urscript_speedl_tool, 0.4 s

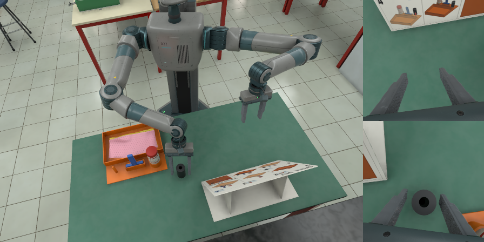R -67 1045 424, -1 91 -41, -100 0 2, 72. L 284 888 626, 4 99 -15, -97 0 -24, 72. Base. Camera 1096, -5 82 57, 100 6 0

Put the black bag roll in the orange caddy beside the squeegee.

speedl(in_tool([-0.001, -0.001, 0.001, 0.00, 0.00, 0.00]), a=5) # right
rq_move(111) # right
speedl(in_tool([0.000, 0.000, 0.000, 0.00, 0.00, 0.00]), a=5) # left
rq_move(111) # left
set_base([0.000, 0.000, 0.000])
